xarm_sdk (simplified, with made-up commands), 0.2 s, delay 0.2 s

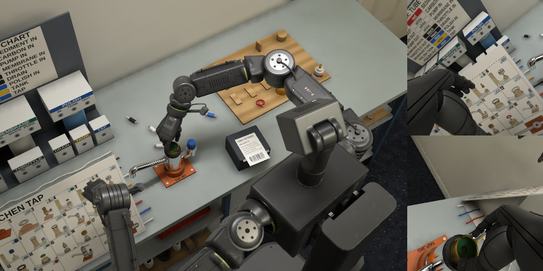R 491 110 164, 0 0 -100, -29 96 0, 24, tips 13 14 104, 12 63 106, 5 37 56, -8 35 50, -18 34 45. L 394 410 301, 0 0 -100, -100 0 0, 81, tips 13 10 103, 18 -89 104, 3 -90 105, -11 -90 102, -24 -88 86. Base. Camera -263 628 1597, 42 -36 -83, -65 -76 1
right.set_servo_cartesian([491.3, 109.8, 164.3, 180.0, 0.0, -162.9])
right.set_gripper_position(249)
right.move_thumb(12.9, 13.7, 104.5)
right.move_index(12.4, 63.3, 105.5)
right.move_middle(5.4, 36.5, 56.4)
right.move_ring(-8.0, 35.0, 49.9)
right.move_little(-17.7, 33.7, 45.3)
left.set_servo_cartesian([394.3, 410.4, 301.0, 179.9, -0.1, -90.1])
left.set_gripper_position(850)
left.move_thumb(12.6, 10.4, 103.3)
left.move_index(17.7, -89.1, 104.2)
left.move_middle(3.3, -89.5, 105.2)
left.move_ring(-10.6, -90.1, 102.1)
left.move_little(-23.6, -87.9, 85.7)
base.move(0.0, 0.0, 0.0)

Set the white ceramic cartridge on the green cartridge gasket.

right.set_servo_cartesian([491.3, 109.7, 164.3, 180.1, 0.0, -162.9])
right.set_gripper_position(292)
right.move_thumb(13.0, 11.8, 104.5)
right.move_index(12.5, 66.7, 105.5)
right.move_middle(5.4, 36.3, 62.0)
right.move_ring(-9.0, 34.9, 54.3)
right.move_little(-18.0, 33.7, 47.6)
left.set_servo_cartesian([394.3, 410.3, 301.0, 179.9, -0.2, -90.1])
base.move(0.0, 0.1, 0.0)
